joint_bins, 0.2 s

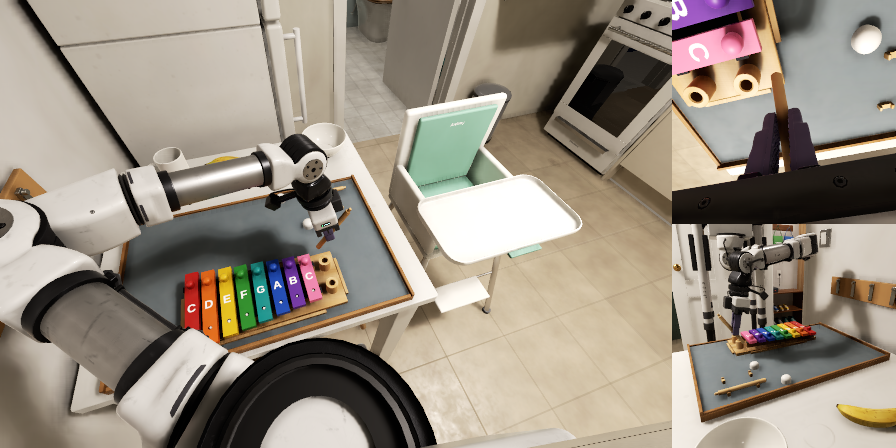R joints -61 100 96 126 83 69 -162, 636 -50 114, 3 -18 -98, 99 16 0, 11. Torso joints 611. Base. Camera 244 -11 646, 61 -9 -79, -14 -99 0

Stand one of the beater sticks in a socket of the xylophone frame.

75 100 120 158 115 103 157 1 127 128 128 128
